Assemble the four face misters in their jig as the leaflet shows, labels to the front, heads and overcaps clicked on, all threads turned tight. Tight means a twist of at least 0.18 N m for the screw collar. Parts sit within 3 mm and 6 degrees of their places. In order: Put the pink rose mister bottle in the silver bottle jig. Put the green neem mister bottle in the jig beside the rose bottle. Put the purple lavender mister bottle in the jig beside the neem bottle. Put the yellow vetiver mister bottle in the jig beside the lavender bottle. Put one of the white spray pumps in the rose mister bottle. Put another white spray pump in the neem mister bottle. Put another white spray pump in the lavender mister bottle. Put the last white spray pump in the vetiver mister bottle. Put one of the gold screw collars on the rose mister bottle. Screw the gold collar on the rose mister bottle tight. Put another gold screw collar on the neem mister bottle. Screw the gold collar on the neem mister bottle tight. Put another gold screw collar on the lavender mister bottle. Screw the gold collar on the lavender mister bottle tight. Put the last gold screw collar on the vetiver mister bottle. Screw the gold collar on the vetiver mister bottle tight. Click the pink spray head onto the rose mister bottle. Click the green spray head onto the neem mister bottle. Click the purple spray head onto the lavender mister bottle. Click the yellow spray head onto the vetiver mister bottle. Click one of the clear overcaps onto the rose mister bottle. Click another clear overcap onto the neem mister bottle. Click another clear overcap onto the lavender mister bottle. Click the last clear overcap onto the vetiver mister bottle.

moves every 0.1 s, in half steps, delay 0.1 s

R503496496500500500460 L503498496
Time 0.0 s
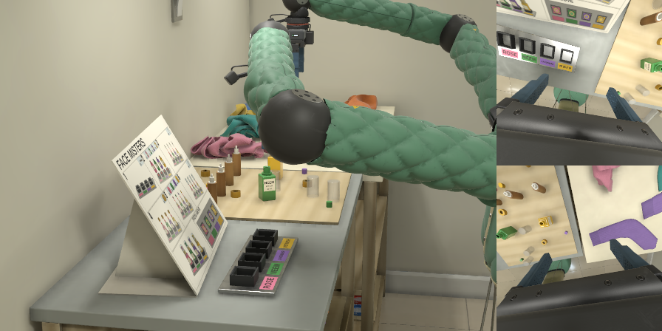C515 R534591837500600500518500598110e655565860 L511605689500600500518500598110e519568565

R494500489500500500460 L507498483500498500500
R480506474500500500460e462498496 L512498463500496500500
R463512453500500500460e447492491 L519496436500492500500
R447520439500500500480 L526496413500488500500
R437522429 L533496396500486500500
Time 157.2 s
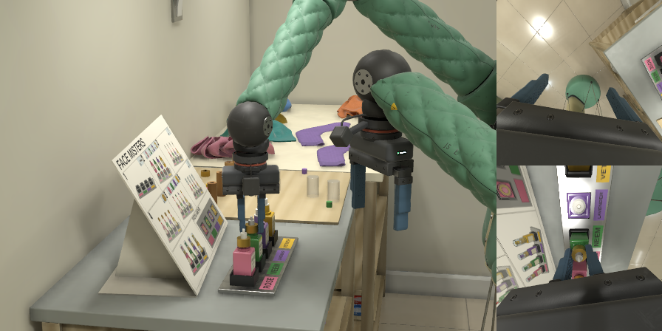C515 R500639641500600500598500482025e563514727 L549604558500600500459500591110e626606476

R502496502500566500500
R502496502502528500500
hold
hold
R504496503500498500510
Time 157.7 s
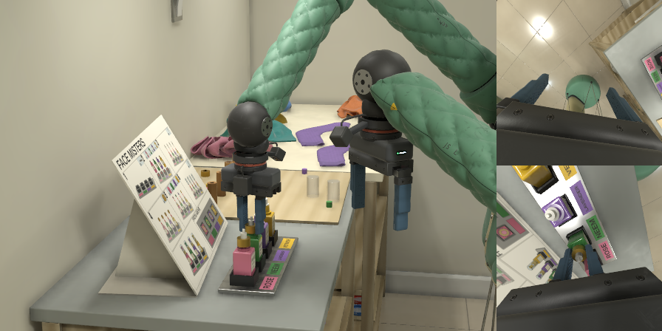C515 R499639641500600500589500454025e566511722 L549604558500600500459500591110e626605476

R504496503500500500509
hold
hold
R502496500500492500500
R502498500500452500500e473526516
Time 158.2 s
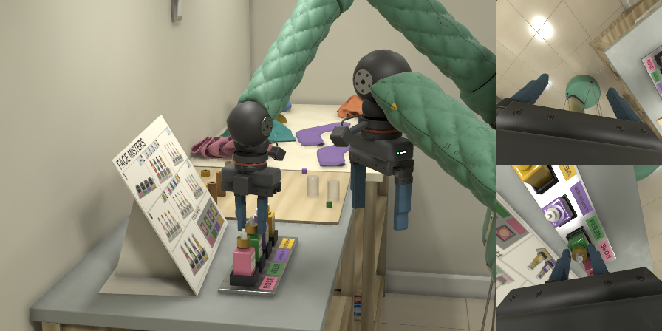C515 R500639641500600500590500456034e565511723 L549604558500600500459500591110e626605476

R502498502500412500500
R501498504500390500500e449558554
R501498504500386500500
R502498500500386500500e452564549
R502498500500386500500e454562543
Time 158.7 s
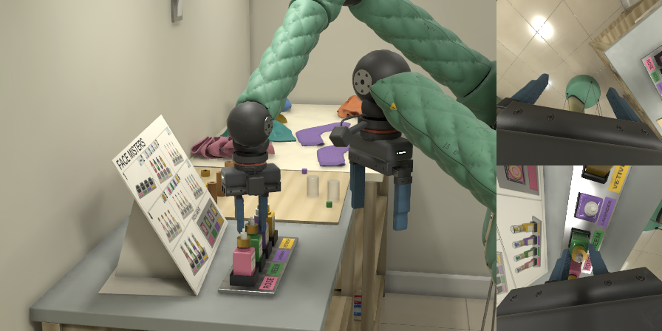C515 R499639641500600500589500545034e556523737 L549604558500600500459500591110e626606476

R504496501500386500500e457564540
R504496501498384500500e459566538
R502498502498384500500
R502498502500388500500e465564527
R502498502500386500500
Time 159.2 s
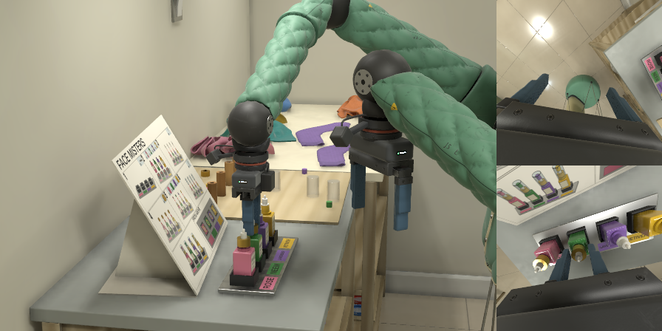C515 R500639641500600500507500600034e547537749 L549604558500600500459500591110e626606476

R502496500500384500500e469560517
R502498502500382500500
R504498501500384500500e474556510
R504500503500386500500
R502496500500384500500e479552507
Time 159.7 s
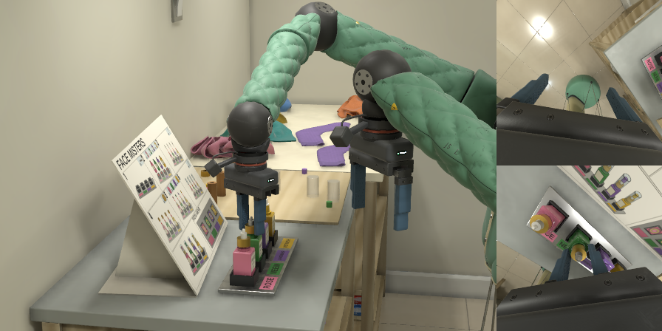C515 R500639641500600500418500557034e542550756 L549604558500600500459500591110e626606476

R502498500500384500500
R502496500500384500500e481550503
R504498503500384500500e483548503
R502496502500384500500
R502498502500384500500e484546499
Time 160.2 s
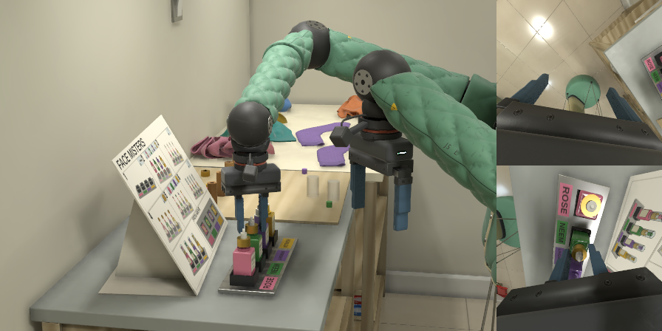C515 R499639641500600500409500458034e538562760 L549604558500600500459500591110e626606476

R504498501500392500500
R504496501500430500500
R504498501500472500500
Re497502491
R502498500500500502466
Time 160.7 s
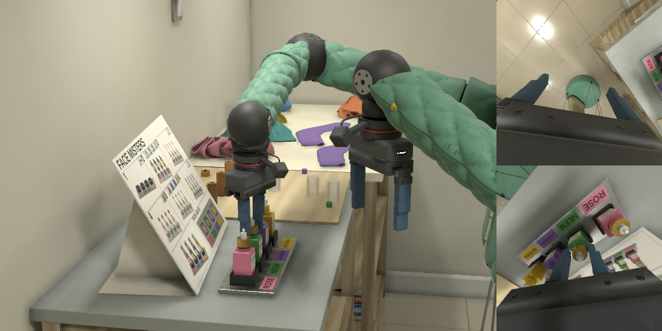C515 R500639641500600500442501418034e537566761 L549604558500600500459500591110e626606476

hold
hold
hold
R502498502498508500500
R502498502498546500500e500494490
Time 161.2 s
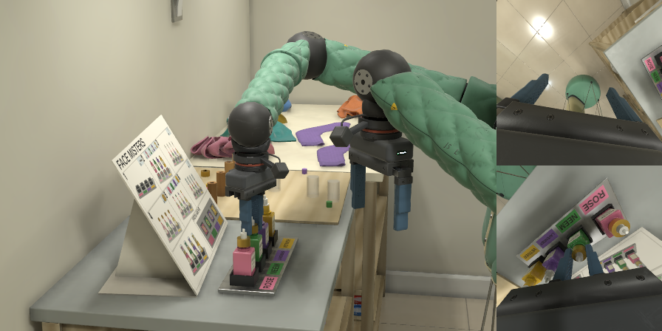C515 R499639641500600500440500420025e537566761 L549604558500600500459500591110e626605476

R504498503500588500500
R504498503500610500500e505472481
R504498503500614500500
R502498502500612500500e506470477
R502498502502614500500e508464473
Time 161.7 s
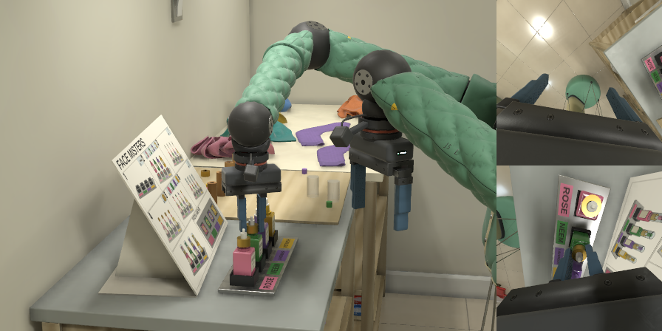C515 R500639641500600499400500497025e539558759 L549604558500600500459500591110e626606476

R502498502502614500500e510462475
R502498502500614500500e510464473
R502498502500614500500
R504498503500614500500e513460468
R504496503502614500500
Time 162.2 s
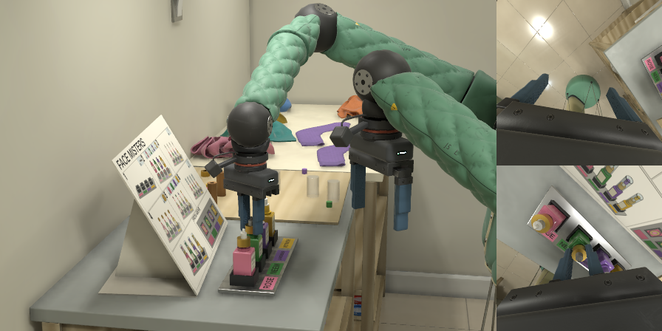C515 R500639641500600499446501584025e543546754 L549604558500600500459500591110e626606476

R504496503502614500500e516456462
R502496502502614500500
R502496502502614502500e519454457
R501496504502614502500e522452453
R503496505500614500500e524452449
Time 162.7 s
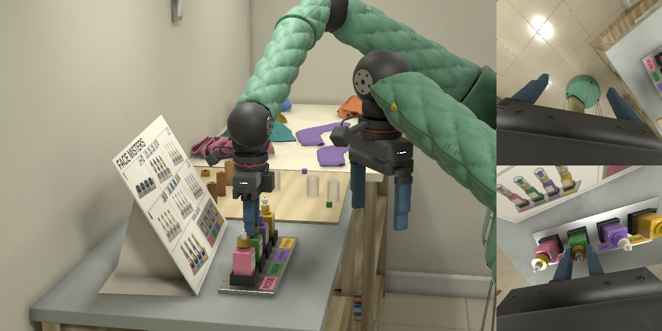C515 R499639641500600500544500590025e550532746 L549604558500600500459500591110e626606476

R504496503500612500500
R502496502502616500500e526456439
R504496503502614498500e527456433
R504496503500614500500
R504496503500614500500e534460429
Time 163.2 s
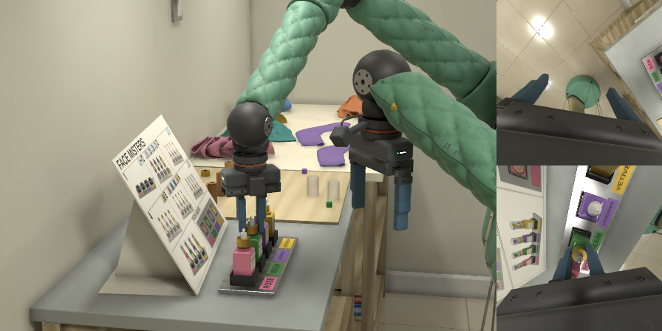C515 R499639641500600500599500510026e558518733 L549604558500600500459500591110e626605476

R504496503500608500500
R504496501500570500500
hold
hold
hold
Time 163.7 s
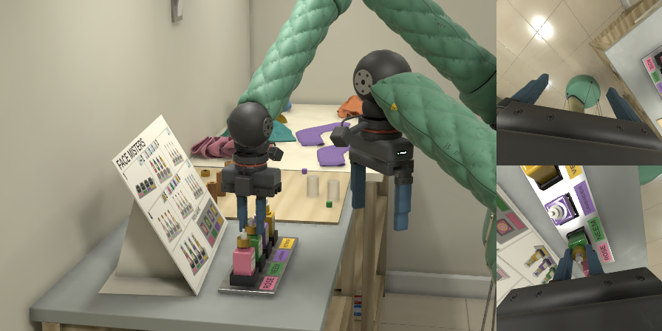C515 R500639641500600500592500461025e564513725 L549604558500600500459500591110e626605476

R502496502500500500511
hold
hold
hold
hold
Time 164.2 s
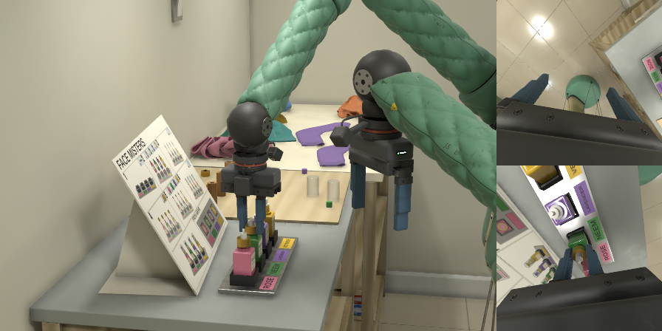C515 R499639641500600500592500461036e564513725 L549604558500600500459500591110e626606476

hold
R504494501
R504480501
R502460502
R502436502e512486500
R501424508
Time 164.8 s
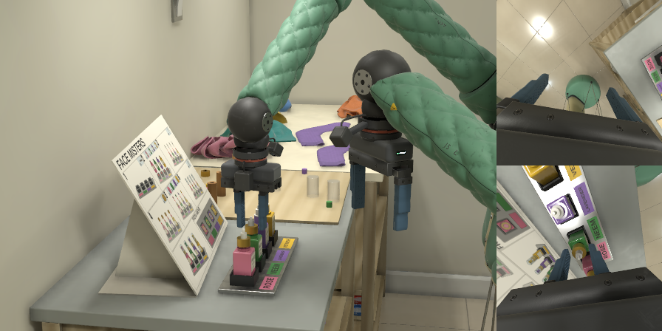C515 R499634641500600500592500461036e566510727 L549604558500600500459500591110e626605476

R493432533500492500500
R483454568500482500506
R472478595500470500500e487518579
R470496607500462500500e479530590
R472506609500458500500e464554612
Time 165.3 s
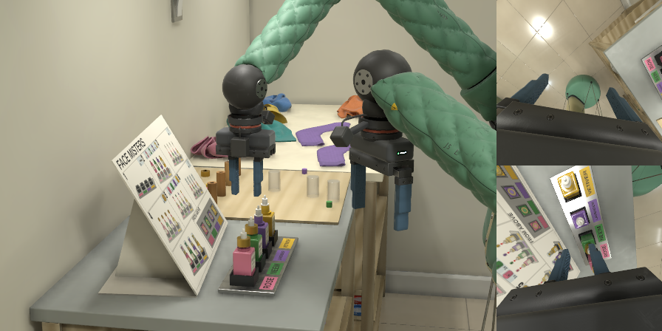C515 R495622655500600500597500475042e568509745 L549604558500600500459500591110e626606476

R472506611500454500500e465562618
R470508609500454500500
R470506607502454500500e479566602
R472508609502454500500e479578606
R470508611500454500500e488570597
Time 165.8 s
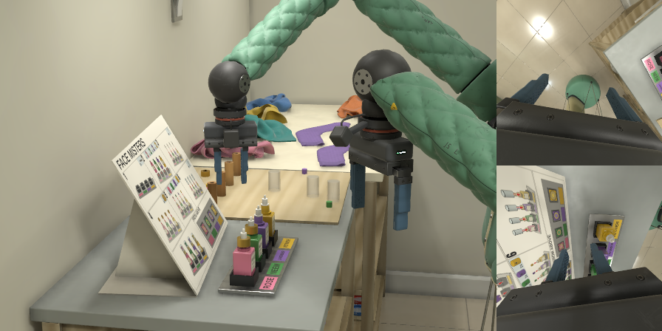C515 R488625683500600500599500516042e564524776 L549604558500600500459500591110e626606476

R470508611500454500500e497556583
R470508607500456500500e501548569
R470508607500456500500e504550565
R470506609500454500500e506548562
R472508607502454500500e507548558
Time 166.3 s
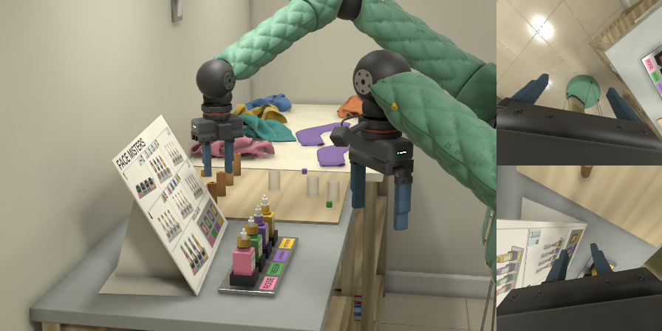C515 R479627712500600500584500554042e568536798 L549604558500600500459500591110e627606476

R470508609502454500500e509546556
R470508609500454500500e508548552
R470506609500454500500e508546548
R470508609500454500500e507544542
R472508609500456500500e506544537
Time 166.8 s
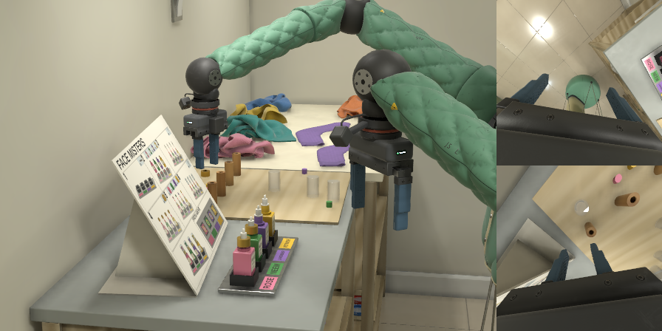C515 R471630740500600500554500584042e572547813 L549604558500600500459500591110e627606476

R470508611500454502500e506544535
R470508607502454502500e505542531
R470508609502454500500e502542527
R470506607500456500500e500540522
R470510609500454500500e501542520
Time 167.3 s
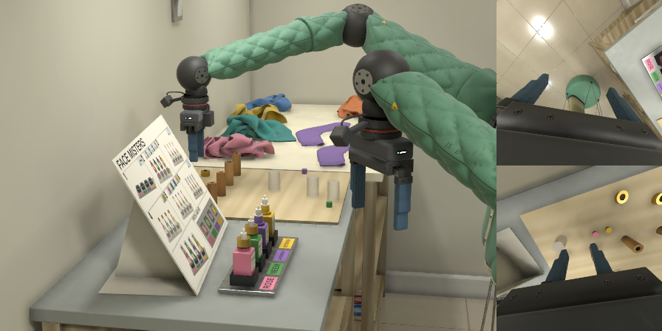C515 R463633768500600500516500599042e576557823 L549604558500600500459500591110e627606476

R472510609500454500500e497540516
R475516593502458500500e492536509
R479518582502464502500e489534506
R487524555500474502500e488530502
R493526533500482500500
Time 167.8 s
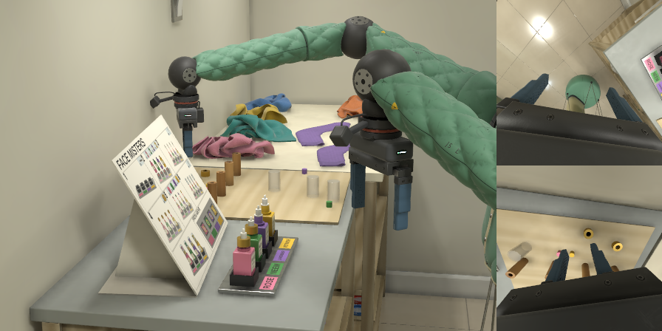C515 R456637792500600500480500598042e577565828 L549604558500600500459500591110e627606476

R498516514502490500500
hold
hold
hold
hold
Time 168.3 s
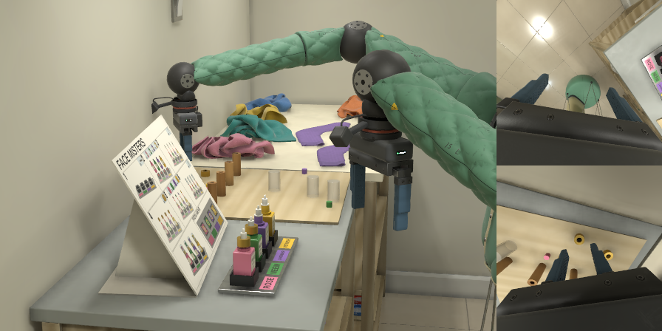C515 R455640795500600500474500596042e577566828 L549604558500600500459500591110e627606476

hold
hold
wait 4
R504516503
R504534503
R504554503
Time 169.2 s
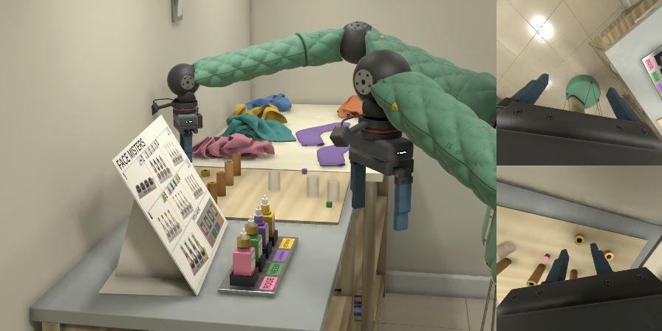C515 R456644795500600501474499596042e577568828 L549604558500600500459500591110e627606476

R502560502e483532495
R504558503e481528493
R502540500e483520491
R502526500
R502514500
